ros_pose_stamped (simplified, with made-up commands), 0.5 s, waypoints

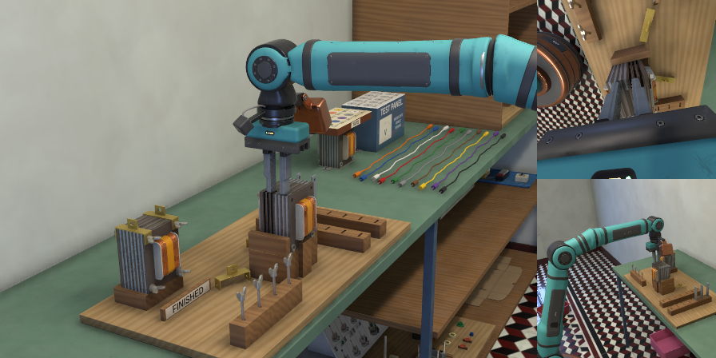R 777 190 205, 0 0 -100, 99 15 0, 18. Base. Camera -61 1214 653, 61 -73 -31, -77 -64 -3
pose: {position: {x: 0.7769, y: 0.1903, z: 0.2052}, orientation: {x: 0.652, y: 0.758, z: 0.001, w: 0.001}}
gripper: {position: 0.0179}
base: {forward: 0.0000, left: 0.0000, turn_left: 0.000}

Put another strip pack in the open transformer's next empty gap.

pose: {position: {x: 0.7938, y: 0.1518, z: 0.2223}, orientation: {x: 0.652, y: 0.758, z: 0.001, w: 0.000}}
base: {forward: 0.0000, left: -0.0001, turn_left: 0.000}
